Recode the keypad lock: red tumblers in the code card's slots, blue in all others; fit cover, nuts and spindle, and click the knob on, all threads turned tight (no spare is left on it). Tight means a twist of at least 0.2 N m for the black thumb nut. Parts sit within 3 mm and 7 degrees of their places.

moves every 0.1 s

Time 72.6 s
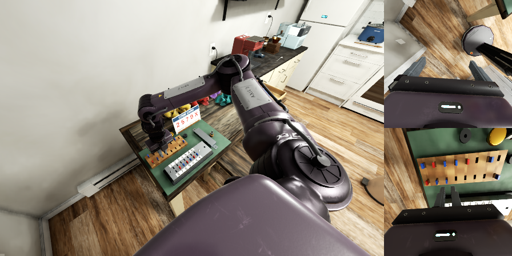C548 R463648341500600500576500565014e532547345 L380575262500600500599500489110e403498189 E458548

R490520508
R497518503
R501513501
R501507499
hold
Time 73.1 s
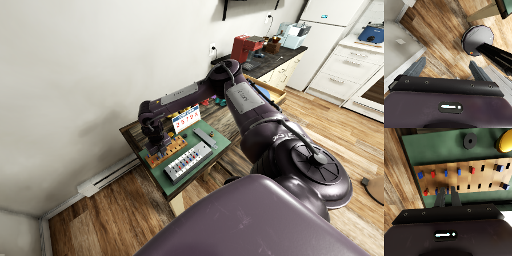C548 R462655342500600500576500565014e527551345 L380575262500600500599500489110e403498189 E458548

R501499499
hold
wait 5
R501500500500500500486
hold
hold
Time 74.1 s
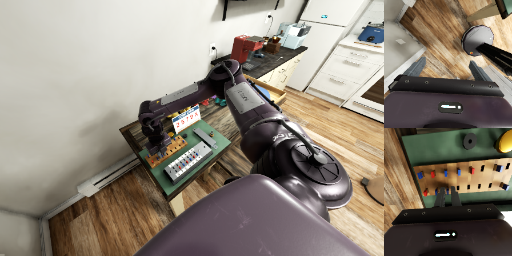C548 R462655342500600500576500565014e527551345 L380575262500600500599500489110e403498189 E458548

R501499499
hold
hold
R501495499
R501489499
